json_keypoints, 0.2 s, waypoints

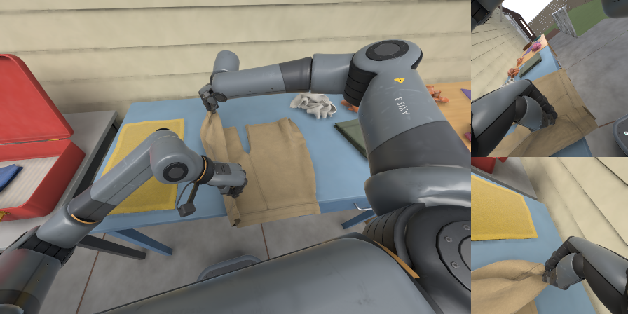R 698 -63 951, 6 -10 -99, 85 53 0, 0, tips 17 39 124, 24 52 125, 6 50 126, -13 48 121. L 321 -66 919, 0 -8 -100, -6 99 -8, 0, tips 14 -41 124, 23 -45 123, 6 -50 125, -13 -48 121. Base. Head -14 52. Camera 123 -19 1346, 60 -15 -78, -25 -97 0
{"right": {"points": [690.6, -51.5, 1070.3, 689.5, -68.7, 951.1, 706.5, -58.0, 951.1], "thumb": [16.9, 38.8, 124.0], "index": [23.9, 52.1, 125.2], "middle": [5.6, 50.2, 126.0], "ring": [-12.6, 47.8, 121.2]}, "left": {"points": [320.4, -56.2, 1039.0, 320.1, -56.0, 918.5, 321.3, -75.9, 920.2], "thumb": [13.6, -40.9, 123.7], "index": [23.3, -44.8, 122.9], "middle": [5.6, -49.8, 124.8], "ring": [-12.6, -47.9, 121.0]}, "base": [0.0, 0.0, 0.000], "head": [-0.250, 0.901]}

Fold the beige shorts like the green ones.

{"right": {"points": [674.6, -106.0, 1126.3, 685.0, -129.8, 1008.7, 699.3, -115.8, 1008.9], "thumb": [21.1, 68.8, 110.5], "index": [22.9, 34.9, 117.2], "middle": [5.6, 38.9, 119.9], "ring": [-13.2, 47.6, 121.2]}, "left": {"points": [316.9, -99.3, 1076.3, 317.3, -101.8, 955.9, 317.5, -121.7, 957.9], "thumb": [20.9, -70.1, 110.1], "index": [21.8, -31.8, 116.5], "middle": [5.6, -40.7, 120.5], "ring": [-12.2, -48.3, 121.3]}, "base": [0.4, 0.0, 0.000], "head": [-0.253, 0.901]}
